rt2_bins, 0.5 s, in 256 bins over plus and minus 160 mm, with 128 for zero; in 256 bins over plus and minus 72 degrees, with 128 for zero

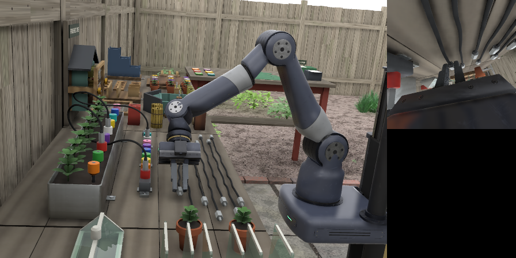R 535 224 34, -1 71 -70, -100 -2 0, 15. Base. Camera 626 1259 472, -11 -96 -26, -99 9 7

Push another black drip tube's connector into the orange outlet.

0 133 105 171 104 108 152 255 128 128 128
